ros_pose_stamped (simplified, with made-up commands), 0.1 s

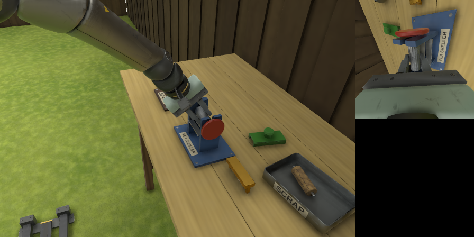R 717 137 102, 58 0 -82, -82 0 -58, 28. Base. Camera 453 -413 544, 26 76 -60, 95 -33 -1
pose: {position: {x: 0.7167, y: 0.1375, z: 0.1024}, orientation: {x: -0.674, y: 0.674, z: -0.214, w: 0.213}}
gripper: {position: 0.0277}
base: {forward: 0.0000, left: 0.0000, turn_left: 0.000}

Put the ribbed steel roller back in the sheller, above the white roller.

pose: {position: {x: 0.7166, y: 0.1375, z: 0.1024}, orientation: {x: -0.674, y: 0.674, z: -0.214, w: 0.213}}
gripper: {position: 0.0013}
base: {forward: 0.0000, left: 0.0001, turn_left: 0.000}
